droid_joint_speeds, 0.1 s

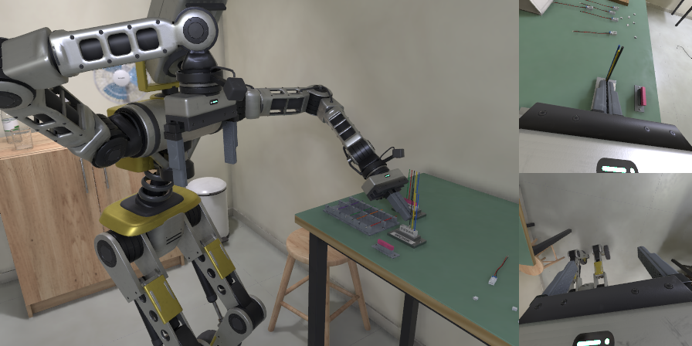R joints 149 49 -125 100 -53 98 -138, 387 -259 314, 0 0 -100, 0 -100 0, 110. L joints 85 62 -106 101 -135 23 -134, 579 250 63, 74 -32 -59, -39 -92 0, 1. Torso joints 327. Base. Camera 820 -722 534, -54 76 -35, 82 57 -3

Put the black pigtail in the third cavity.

[0.00, 0.00, 0.00, 0.00, 0.00, 0.00, 0.00, 0.00, -0.18, -0.04, 0.06, -0.09, -0.18, -0.07, 0.11, 1.00, 0.000, 0.000, 0.000, 0.00]
